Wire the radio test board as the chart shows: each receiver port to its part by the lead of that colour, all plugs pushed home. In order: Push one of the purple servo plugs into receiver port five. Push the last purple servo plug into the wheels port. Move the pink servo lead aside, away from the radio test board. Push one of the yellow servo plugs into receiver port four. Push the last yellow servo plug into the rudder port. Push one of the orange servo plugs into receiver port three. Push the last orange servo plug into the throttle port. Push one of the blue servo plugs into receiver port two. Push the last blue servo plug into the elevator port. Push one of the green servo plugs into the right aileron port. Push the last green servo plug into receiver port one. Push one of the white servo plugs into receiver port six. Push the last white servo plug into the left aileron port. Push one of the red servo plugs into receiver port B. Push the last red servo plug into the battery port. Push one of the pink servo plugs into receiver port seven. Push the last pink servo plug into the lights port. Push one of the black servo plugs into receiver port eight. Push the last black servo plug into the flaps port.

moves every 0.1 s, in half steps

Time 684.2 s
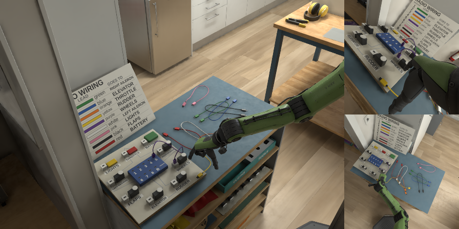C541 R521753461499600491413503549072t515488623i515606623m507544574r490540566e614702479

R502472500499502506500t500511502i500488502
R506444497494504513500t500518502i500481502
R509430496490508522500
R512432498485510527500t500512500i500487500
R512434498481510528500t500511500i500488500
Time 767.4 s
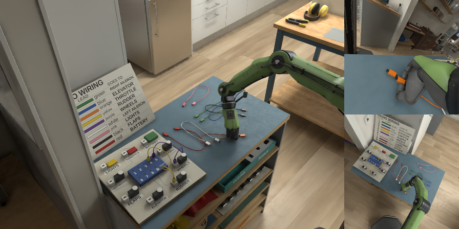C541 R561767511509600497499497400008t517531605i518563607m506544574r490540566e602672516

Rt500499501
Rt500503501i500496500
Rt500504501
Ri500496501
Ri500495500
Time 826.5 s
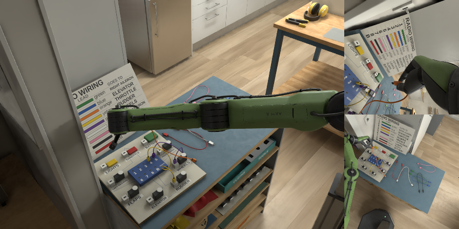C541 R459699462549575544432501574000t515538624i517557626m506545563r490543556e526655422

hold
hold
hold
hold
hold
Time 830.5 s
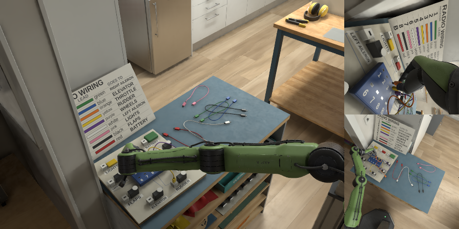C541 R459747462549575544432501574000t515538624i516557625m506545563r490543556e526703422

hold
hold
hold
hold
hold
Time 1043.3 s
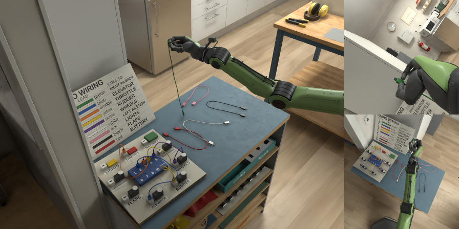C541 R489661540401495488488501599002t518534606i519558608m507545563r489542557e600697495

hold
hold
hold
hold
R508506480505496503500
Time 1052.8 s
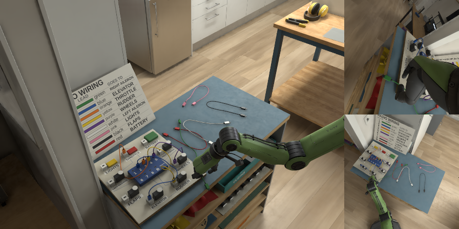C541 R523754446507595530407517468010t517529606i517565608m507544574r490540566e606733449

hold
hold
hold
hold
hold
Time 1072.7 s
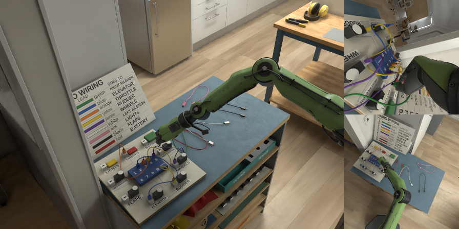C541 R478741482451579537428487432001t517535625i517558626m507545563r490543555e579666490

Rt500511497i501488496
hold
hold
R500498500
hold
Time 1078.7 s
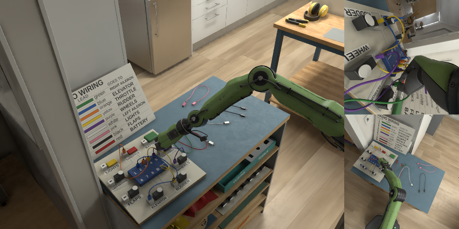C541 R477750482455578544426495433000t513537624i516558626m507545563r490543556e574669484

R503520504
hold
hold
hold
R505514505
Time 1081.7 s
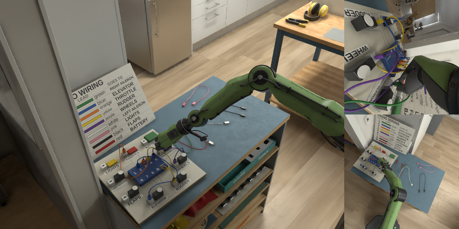C541 R477749482454577543426494432001t514536625i516559626m507545563r490543556e575669485

Rt502509497m500499501r500499502
R502498500
R500490500m500499501e500490502
R500478500e500478500
R502470500e500468500
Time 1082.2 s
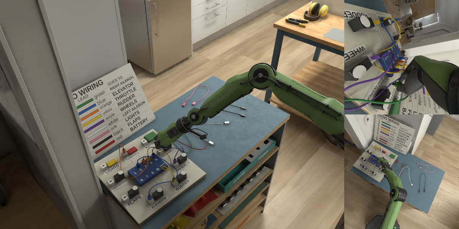C541 R477746482454577543427494432001t514536625i516559626m507544565r490542557e575667485

R502474500e500474500
R502488500
hold
hold
hold
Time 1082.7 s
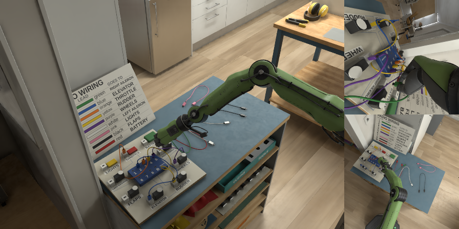C541 R477744482454577543427494432001t514536625i516559626m507544565r490542557e575664485

hold
R506504499501506504500
R510510498502510508500
R512514498502510508500
R508512498503508504500
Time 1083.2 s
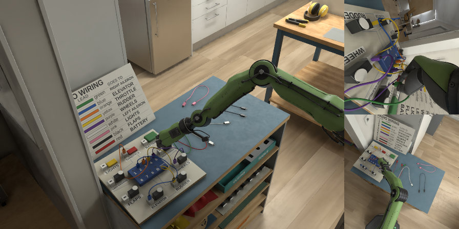C541 R479745482453575546423491436001t514536625i516559626m507544565r490542557e576665486

R504512499502506500500
R500510498
hold
hold
hold
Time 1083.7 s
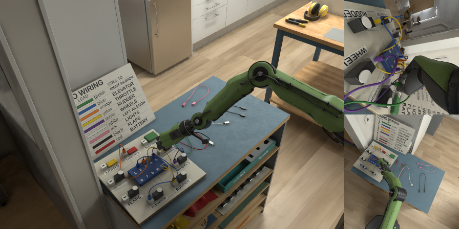C541 R479747482455575548422492438001t514536625i516559626m507544565r490542557e574665484

R500500500502500498500
R498502500
R498502498
R498504498
R496504501
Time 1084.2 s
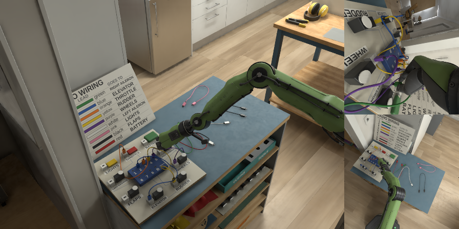C541 R479748482455575549422493438001t514536625i516559626m507544565r490542557e573664483

R496504503500500498500
R498502500
R498502498
R498502498
R496502501502502500500
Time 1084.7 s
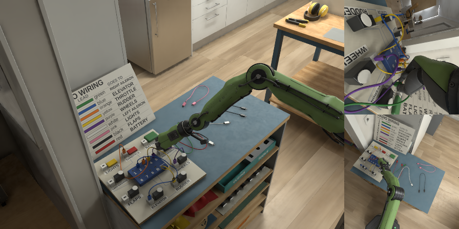C541 R478749482457576549421495439001t514536625i516559626m507544565r490542557e572665481

R496504501
R498504500502500498500
hold
R500502500
hold
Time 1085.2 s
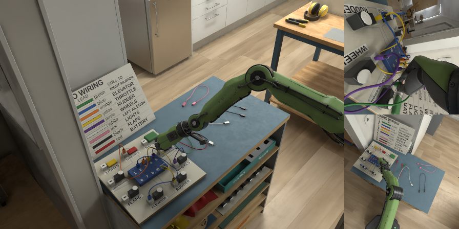C541 R478749482457576550421496439001t514536625i516559626m507544565r490542557e571665480

R500502498
hold
hold
R500504500
Rt502510498i501489497
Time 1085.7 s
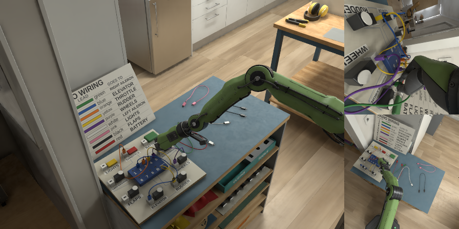C541 R478750482458576550421496439001t513536625i516559626m507544565r490542557e571665480

R500506500500500498500t502511497i501488496
Rt503513496i502486495m500501499r500501499
Rt504514496i503485495
Rt504516495i503484494
Rt504517494i503482493m500500499
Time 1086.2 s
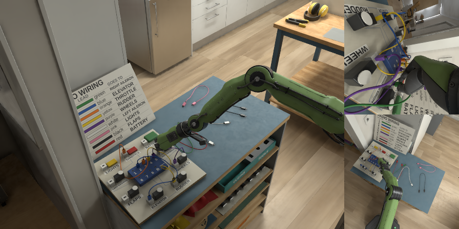C541 R478750482458576550421496439000t512536625i516559626m507545564r490543557e570665479

Rr500500499
Rt504520493i503479492
R502508502t506529487i505470486
R503510504500502498500t506532485i505467483
R503512504i506467483
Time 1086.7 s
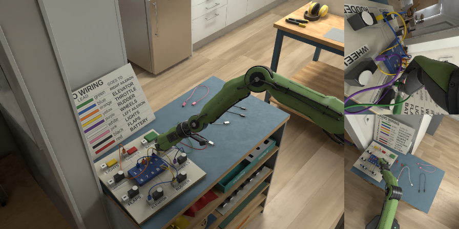C541 R478750482459576550420496440000t511538624i516559626m507545563r490543556e570665479

R502514502502502498500
R503516506
R503518506
R503516507499502496500
hold
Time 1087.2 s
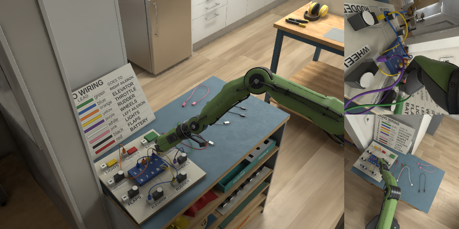C541 R478751481459576551420497440000t509539623i516559626m507545563r490543556e569665477

hold
hold
R505514507
hold
R506512509500500498500
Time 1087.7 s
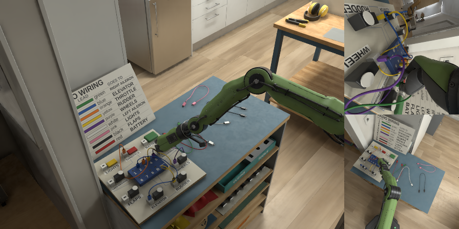C541 R478751481459576551420497440000t509539623i515559626m507545563r490543556e569665478

hold
hold
hold
R506512509
R508514511
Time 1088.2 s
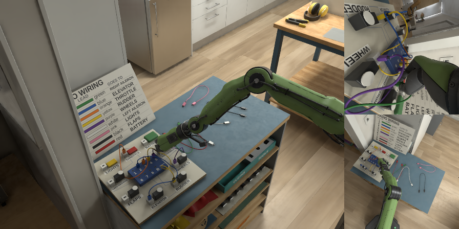C541 R478751482459576551420497440000t509540623i515560627m507545563r490543556e570665478

hold
hold
hold
hold
R503516507
hold
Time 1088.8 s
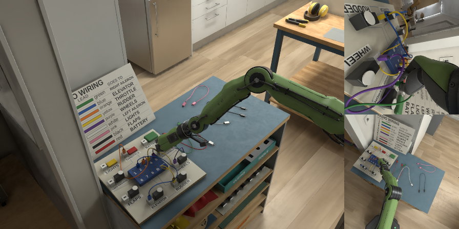C541 R478751482459576551420497440000t509540623i515560627m507545563r490543556e570665479

hold
hold
R503514506
R505516505501500496500
R505518507
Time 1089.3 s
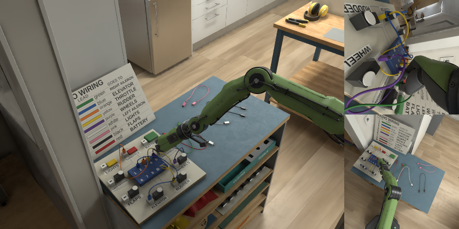C541 R478752482459576551420497440000t509540623i515560627m507545563r490543556e569665478

hold
hold
hold
R498502502500500500500
hold
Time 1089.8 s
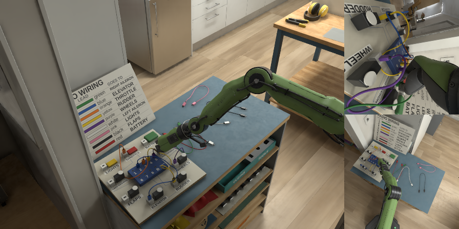C541 R478752482459576551420497440000t510539623i516560626m507545563r490543556e569665478

hold
hold
hold
R500500500500500500500
hold
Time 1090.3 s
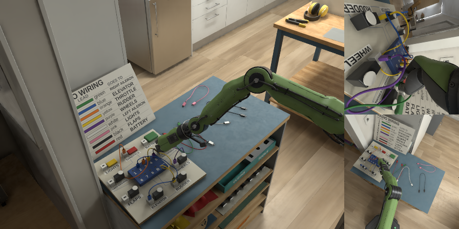C541 R478752482459576551420497440000t511539623i516560627m507545563r490543556e570665478

hold
hold
hold
Rt508528487i506467484
Rt506517493i504479491m500499503r500499503
Rt505500499i501495497m499499507r500497507
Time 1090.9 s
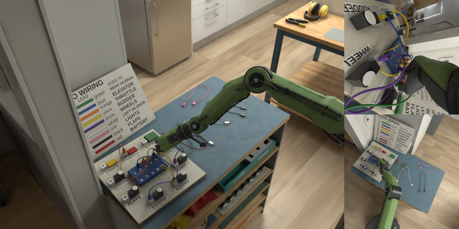C541 R478752482459575551420497440000t512538624i518559626m507544565r490542557e570665478

R500502500t504492501i499504499r500498506
Rt504492501i497505499m499500506r500499506
Rt503493501i498505500m500500502r500500505
Ri498503500m500500502
Rt502493501i498502500m500500502
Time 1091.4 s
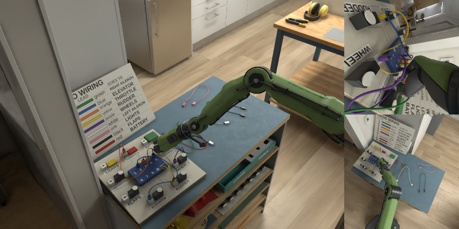C541 R478752482459575551420497440006t514533624i515564625m506544572r490541566e570665478

Rt503493501
R507498503498500500500m500500502
R511490504496498503500t503493501
R514474499495494507500i499500500
R515458491497494515500t503493501i500499500
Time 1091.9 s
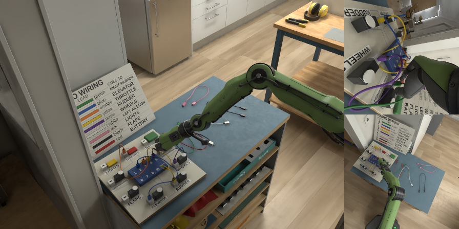C541 R479748481455575548422493438013t517526624i515565625m506544574r490541566e573665483

R517444480499496525500t499501500
R515448475501498524500t498504500
R511468482501498514500i500499500
hold
hold
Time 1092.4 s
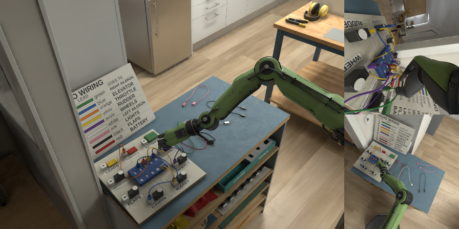C541 R482740478445569548425483437009t515530625i515564625m506544574r490541566e581667492

hold
R500484502501500506500
R502468500501500514500
R504456497501502518500
R503452493503502518500
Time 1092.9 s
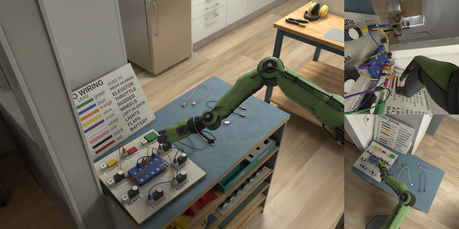C541 R482733478439563549426477437009t515530625i515564625m506544574r490541566e585670497

R500460492505502513500
R500472492504502509500
R501478494503504507500
R502480498503506506500
R500480498501504506500
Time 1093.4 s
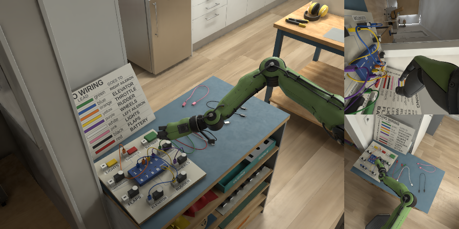C541 R481726476436556553426474439009t515530625i515564625m506544574r490541566e588672499

R499480496499498506500
R499480496503504506500
R500482498505512505500
R499486496505510503500
R499494496502504502500
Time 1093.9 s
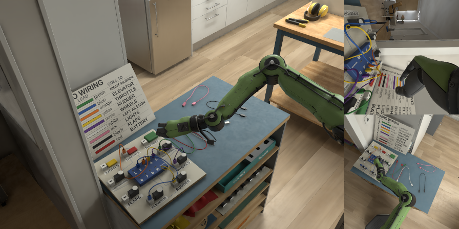C541 R481722475437553557424472442009t515530625i515564625m506544574r490541566e586668497

hold
hold
hold
R502500498
R502500498 B503500497
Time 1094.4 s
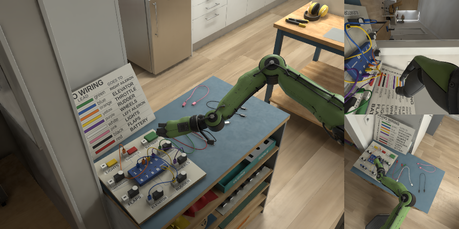C541 R481722476437552557424472442009t515530625i515564625m506544574r490541566e586668497

B514500491
B528500482
B543499475
R491506498 B553499468
B560498464
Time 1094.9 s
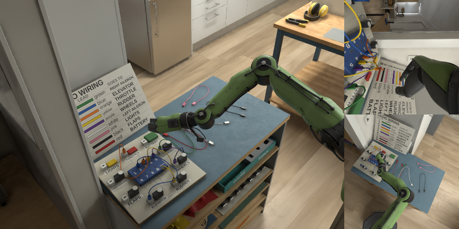C541 R471722484442553562419472448009t515530625i515564625m506544574r490541566e579668496

B562498462
B560498463
B553499468
B542499474
B529500481
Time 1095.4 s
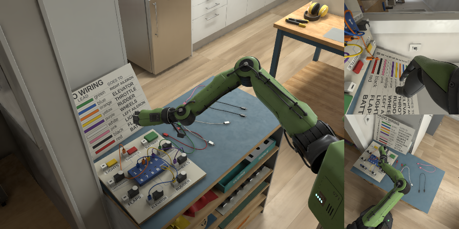C541 R457723496450553569413473458009t515530625i515564625m506544574r490541566e565668495

R506496499 B514500490
hold
hold
hold
hold
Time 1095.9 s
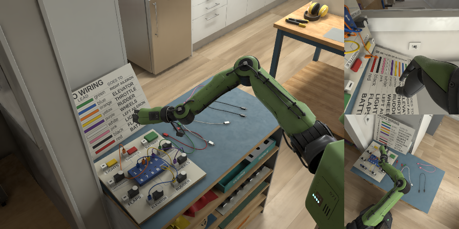C541 R457722497450553569413472459009t515530625i515564625m506544574r490541566e563668495

hold
hold
hold
Ri500501500
Rt499492502i499511502
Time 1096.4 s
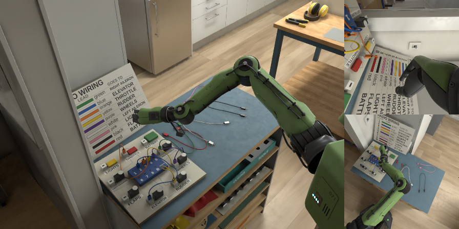C541 R457722497451553569413472459010t515530625i515564626m506544574r490541566e563668495

Rt499477502i499525502
Rt500466500i499535499
Rt501467497i501529497
Rt501478496i501518496
hold
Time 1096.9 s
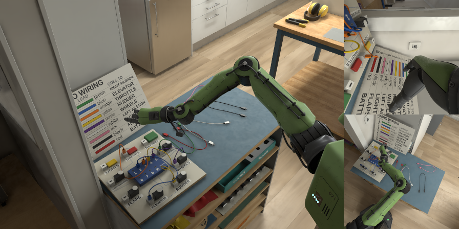C541 R457722497451553569413472459069t515490624i515604624m506544574r490541566e563668495

hold
hold
R500496500
R500484500e500484500
R500468500e500466500
R502458498e500458500
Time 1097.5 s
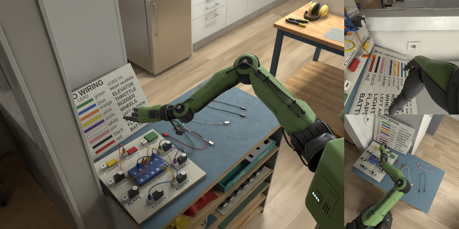C541 R456720497451553569413472459072t515487623i515605624m506544574r490541566e563664495

R502466498e500466500
R502482500e500482500
hold
hold
hold
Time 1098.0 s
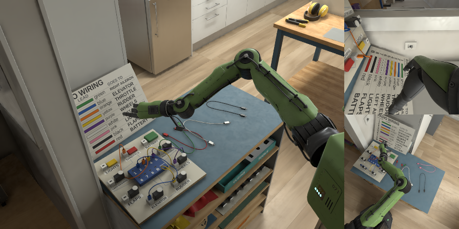C541 R457715497451553569413472459072t515487623i515605624m506544574r490541566e564660496

hold
R514510509493508503500t500503501i500497501
R526524519485514507500t500512502i500489502
R529528523478520510500i500488501
R524520518474522513500t500512500i500490500
